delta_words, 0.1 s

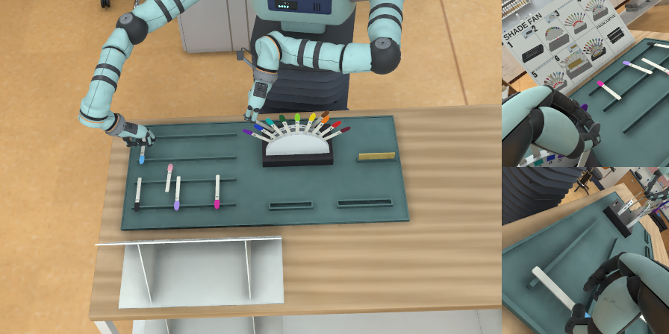R -407 1564 1177, -2 100 0, 100 2 1, 10, tips 14 23 91, 15 56 92, 6 36 63. L -90 1458 1190, -28 96 3, 10 0 100, 0, tips 13 -34 103, 17 -46 103, 3 -45 102. Base. Camera 1605, -5 82 57, 100 6 0

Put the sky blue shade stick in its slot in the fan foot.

R right 1 down 12 tipright 1 open 1t500499500m500500500 L right 6 down 6 away 4 tipleft 2t501496499i500503499m500502499 B500500500
